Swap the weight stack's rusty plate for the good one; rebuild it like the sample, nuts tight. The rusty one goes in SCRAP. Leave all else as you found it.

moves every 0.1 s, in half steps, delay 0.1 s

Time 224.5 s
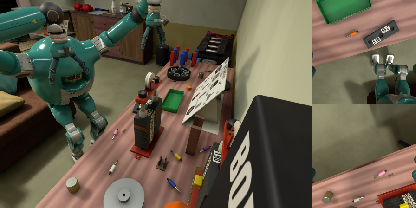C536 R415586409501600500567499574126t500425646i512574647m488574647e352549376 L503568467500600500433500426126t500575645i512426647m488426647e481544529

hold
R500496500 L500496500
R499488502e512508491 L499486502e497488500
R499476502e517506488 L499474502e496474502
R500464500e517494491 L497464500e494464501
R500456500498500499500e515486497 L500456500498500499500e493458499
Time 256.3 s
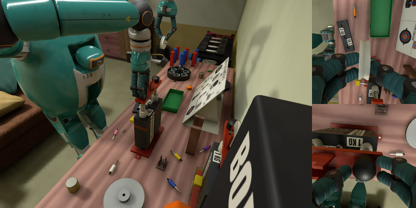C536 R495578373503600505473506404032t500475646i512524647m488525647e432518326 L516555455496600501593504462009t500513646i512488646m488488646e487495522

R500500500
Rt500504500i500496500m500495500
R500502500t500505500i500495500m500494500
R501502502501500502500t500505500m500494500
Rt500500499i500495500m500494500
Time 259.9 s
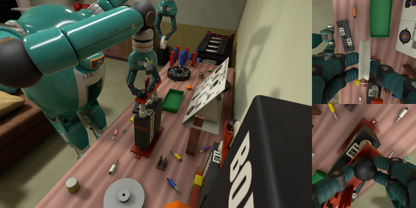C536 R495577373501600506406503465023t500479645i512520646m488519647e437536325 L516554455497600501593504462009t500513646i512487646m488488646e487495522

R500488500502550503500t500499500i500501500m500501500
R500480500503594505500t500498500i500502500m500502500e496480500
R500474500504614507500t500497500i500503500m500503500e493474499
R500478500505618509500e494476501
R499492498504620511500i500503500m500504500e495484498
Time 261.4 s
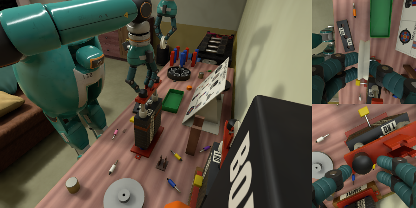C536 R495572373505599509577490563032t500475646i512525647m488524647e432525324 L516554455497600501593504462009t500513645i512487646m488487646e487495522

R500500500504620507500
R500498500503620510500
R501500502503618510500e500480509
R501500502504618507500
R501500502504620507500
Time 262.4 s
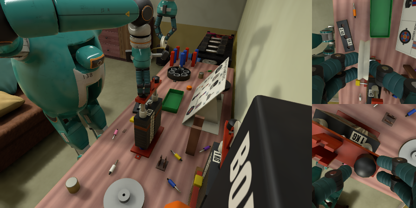C536 R495575373503600505504505400032t500475646i512525647m488524647e432516327 L516554455497600501593504462009t500513645i512487646m488487646e487494522

R500506500501526502500
hold
hold
R498502501t500504500i500496500m500496500
R498504501499498498500t500505500i500495500m500495500
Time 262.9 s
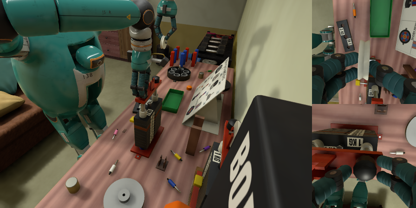C536 R495577373502600505472506404032t500475646i512525647m488524647e432516328 L516554455497600501593504462009t500513645i512487646m488487646e487494522

Rt500505500i500495500
R499500498500492500500t500501500i500498500m500495500
R499500498498450497500t500504498i500497499m500498499
R500502500496406493500t500511496i500493498m500494498
R500502500496386493500t500515494i500489496m500491496
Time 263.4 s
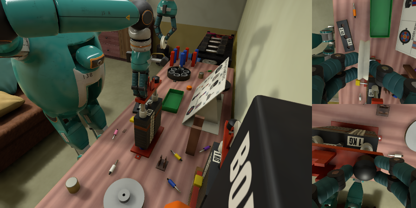C536 R495577373503600505488505401026t500478646i512521647m488520647e432517327 L516554455497600501593504462009t500513645i512487646m488487646e487494522

R499500498498382492500t500512496i500491497m500493497e497514490
R499500498497380490500m500492497
R499498498495382491500m500492498
R502498499495382491500t500512496i500491497
R502500499497380490500e497514495
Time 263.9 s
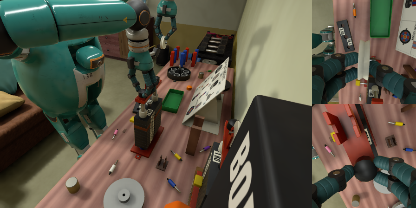C536 R494577373506600506583499444024t500480645i512521646m488520646e431522324 L516554455497600501593504462009t500513645i512487646m488487646e487495522

R502500499497380490500t500513496i500490497m500491497
R502500499495382491500t500514495i500488496m500489496
R503500501495382491500t500515495m500488496
R503500501497380490500e503512498
R503500501497380490500
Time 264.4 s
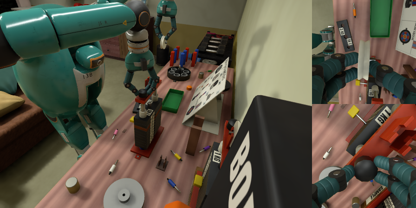C536 R494577372506599509587491549023t500480645i512521647m488520646e431527323 L516554455497600501593504462009t500513645i512487646m488487646e487494522

R502500503497380490500
R502500503497382490500
R502500503498382492500e506510503
R500500504498380492500
R500500504497380490500
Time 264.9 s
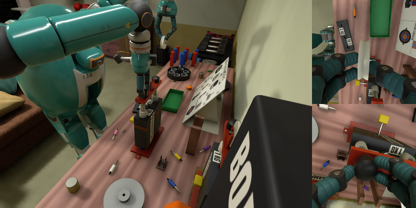C536 R495577372503599510494490599023t500481645i512521647m488520647e433530323 L516554455497600501593504462009t500513645i512487646m488487646e487494522

R500500504497380490500
R498500505498382492500e509508504
R498500505496380493500
R497500504496380493500
R497500504496382493500
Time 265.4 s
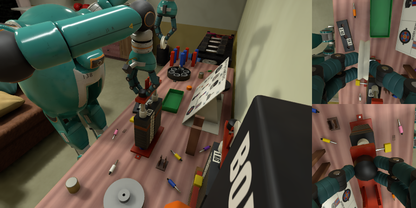C536 R495577372502600508408498539023t500480645i512520646m488520647e435533324 L516554455496600501593504462009t500513645i512487646m488487646e487494522

R497500504498390492500e504506503
R498500501499430494500 Lt500485493m500513494
R498500501499474498500
hold
hold
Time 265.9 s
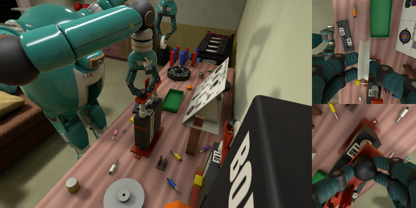C536 R495577373502600507406504465023t500479645i512520646m488519646e436535325 L516554455497600501593504462009t500513645i512487646m488487646e487494522

R498498501t500512496i500491497m500492497
R498496501500508500500t500504499i500497499m500497499
R500488500502546503500t500499500i500501500m500501500
R500480500504590507500t500498500i500502500m500502500
R499474498504610507500t500497500i500503500m500503500e493476499
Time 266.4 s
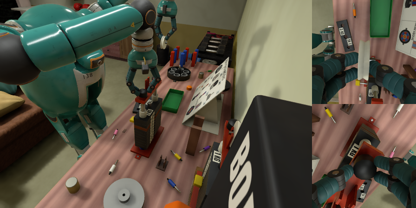C536 R495576373501600507401502488027t500477646i512521646m488521647e436534325 L516554455497600501593504462009t500513645i512487646m488487646e487494522

R499476498504614507500e492474498
R499490498505614509500m500503500e492482498
R499498498505614509500i500501500e494488497
R499498498502614508500
R498502501503614510500i500501500
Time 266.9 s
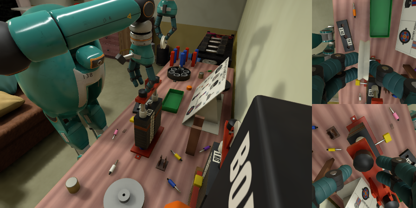C536 R495572372502599510441493581032t500475646i512524646m488524647e434529324 L516554455497600501593504462009t500513645i512487646m488487646e487494522

R500498500505616509500e489484497
R499500498504614507500
R497500499504614507500
R498502501505614509500t500499500e493484499
R500500500505614509500
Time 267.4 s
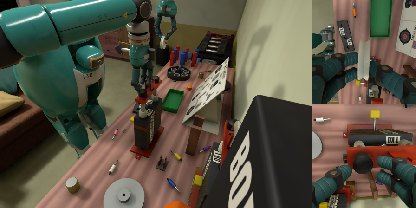C536 R495572373505599510543489589032t500475646i512524646m488524647e432526323 L516554455497600501593504462009t500513645i512487646m488487646e487494522

R500500500505614509500
R498500501505614509500e497484504
R498500501502614508500
R501498502502614508500e498478508
R501500502505614509500
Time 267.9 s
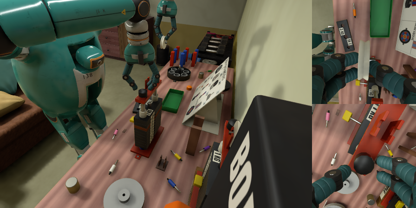C536 R494572373506600507600493505033t500474646i512525646m488524647e431521324 L516554455497600501593504462009t500513645i512487646m488487646e487494522

R501498502505616509500
R500502500505614509500e501482506
R500500500504614507500
R500500500502614508500
R501506502504614507500e501482511
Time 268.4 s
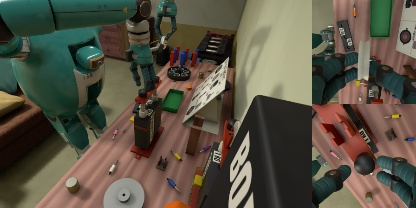C536 R495572373505600506552502415033t500474646i512525646m488524647e431517326 L516555455496600501593504462009t500513645i512487646m488487646e487495522

R501516502504614507500
R502522499505614509500
R502522499505606509500 Lm500512495
R501512497503568505500e501492506
R500502500
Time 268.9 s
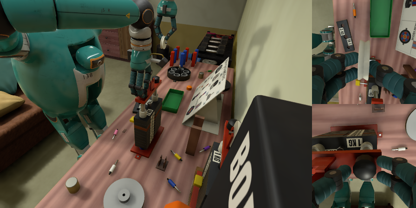C536 R495577373502600506456506410033t500474646i512525646m488524647e432514328 L516554455497600501593504462009t500513645i512487646m488487646e487495522

hold
hold
hold
hold
R500500500498500501500t500506500i500495500m500495500
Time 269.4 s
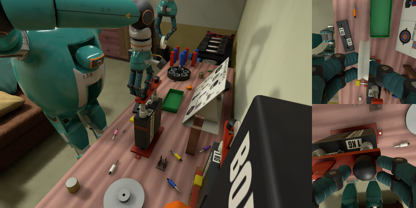C536 R495577373503600506452506412033t500474646i512525646m488524647e431513328 L516554455497600501593504462009t500513645i512487646m488487646e487494522

R502502499498502501500
Rt500506500m500495500
R500502500499492498500t500500499i500495500m500499500
R499502498498452497500t500505498i500498499m500497499
R499502498497408495500t500512496i500493498m500492498
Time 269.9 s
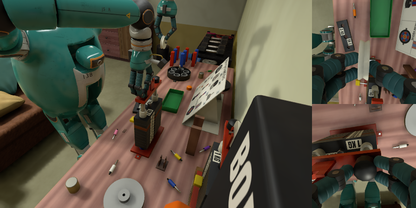C536 R495577373503600505458506410026t500477646i512520647m488521647e432513329 L516554455497600501593504462009t500513645i512487646m488487646e487494522

R500500500496388493500t500518493i500490496m500489496
R500500500495384491500t500518493i500489496m500488496e497512490
R499500498497382490500
R499500498498382492500i500489496
R501500497496384493500e498516492
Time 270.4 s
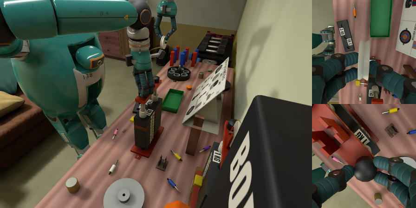C536 R495577373505600505557501418023t500479645i512520646m488520646e431517326 L516554455497600501593504462009t500513645i512487646m488487646e487495522

R501500497495384491500i500488496
R501500497495382491500
R503500498496382493500e499516494
R503500498498382492500
R503500498497384490500
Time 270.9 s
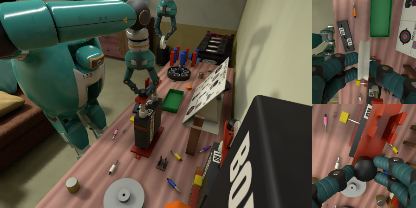C536 R494577373505600507599494513023t500480645i512520646m488520646e431522324 L516554455497600501593504462009t500513645i512487646m488487646e487494522

R504500500497382490500
R504500500497384490500e503512498
R503500501497382490500
R504500503497382490500
R504500503498382492500t500515495i500487495m500487495
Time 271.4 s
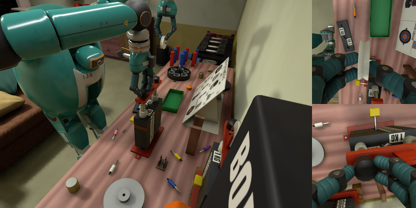C536 R495577372504599509533490594023t500480644i512521647m488520647e432527323 L516554455497600501593504462009t500513645i512487646m488487646e487494522

R504500503498384492500e508510502
R502500503498384492500
R502500503497384490500
R502500503497382490500
R500500504496382493500e507508505
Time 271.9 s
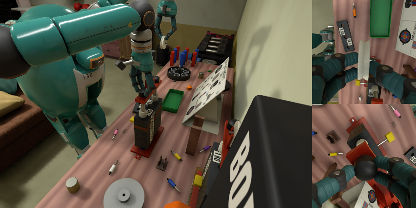C536 R495577372502600509432495573023t500480645i512520646m488520647e434531323 L516554455497600501593504462009t500513645i512487646m488487646e487495522

R500500504496382493500
R499500503496382493500
R499500503498382492500e505508502
R499498503498392492500
R501494502497432495500
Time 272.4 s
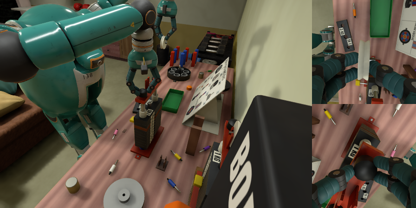C536 R495577373501600507404503474023t500480645i512520646m488520646e436533325 L516554455497600501593504462009t500513645i512487646m488487646e487495522

R500492500
R500494500500496500500
hold
hold
R500482500500512500500
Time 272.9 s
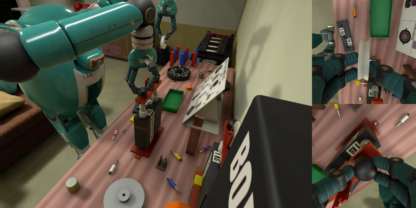C536 R495576373501600506411504454023t500480645i512520646m488520646e436533325 L516554455497600501593504462009t500513645i512487646m488487646e487495522

R500466500498524501500
R494460497499538503500
R483466494499548503500
R467478482499552503500
R449490471499554503500e451482470
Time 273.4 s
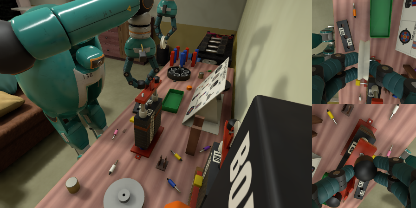C536 R493568372501600505401502484023t500480645i512520646m488520646e435529325 L516554455497600501593504462009t500513645i512487646m488487646e487495522

R430498461499554503500
R415498454498552501500
R406502451499552503500
R405500450499552503500
R410506450499554503500
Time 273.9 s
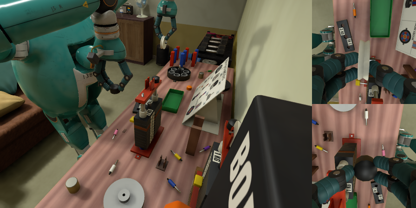C536 R471567360502600503406501534023t500480645i512520646m488520646e416526314 L516554455497600501593504462009t500513645i512487646m488487646e487494522

R415516454499554503500
R426532461499552503500
R441548469499552503500
R457566476499552503500e440502495
R470580483498552501500
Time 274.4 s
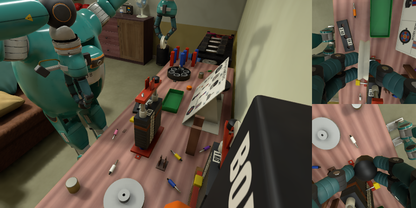C536 R451576349502600502434500575023t500480645i512520646m488520646e390525308 L516554455497600501593504462009t500513645i512487646m488487646e487494522

R482592489498552501500
R491602496498552501500
R497606499498552501500
R500606500499554498500
R500606500499554498500
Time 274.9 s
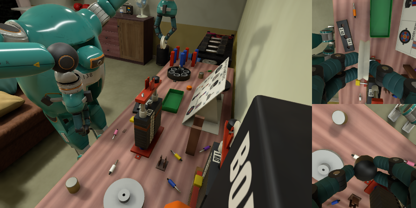C536 R448602347501600500477501597023t500480645i512520646m488520646e386531306 L516554455497600501593504462009t500513645i512487646m488487646e487494522

R497606499497552499500
R499606498497552499500e525546495
R500606500499554498500
R500602500499554498500
R498598501498550497500
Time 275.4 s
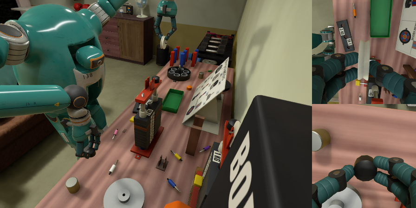C536 R448632347501600498527502596023t500480645i512520646m488520646e392544305 L516554455497600501593504462009t500513645i512487646m488487646e487495522

R498580501498542497500
R500560500499530498500
R500542500500516500500
R500530500
R499516498
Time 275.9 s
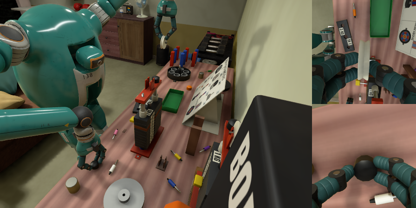C536 R448649347501600497553502584023t500480645i512520646m488520646e396557306 L516554455497600501593504462009t500513645i512487646m488487646e487494522

hold
hold
R500504500
R500506500
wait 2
R500502500t500508498i500494498m500494498
R500498500t500501500i500500501m500499500
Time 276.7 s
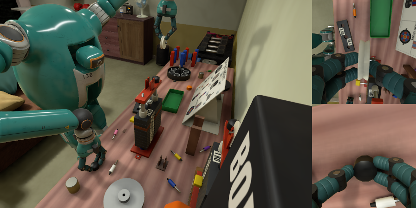C536 R448651347501600497553502585023t500479645i512520646m488519646e396559306 L516554455497600501593504462009t500513645i512487646m488487646e487494522

Rt500499500i500501500m500501500
R500496500500502500500t500498500i500502500m500502500
R500482500499510498500t500498500i500502500m500502500
R500462500499520498500i500502500
R500436500498532501500m500501500
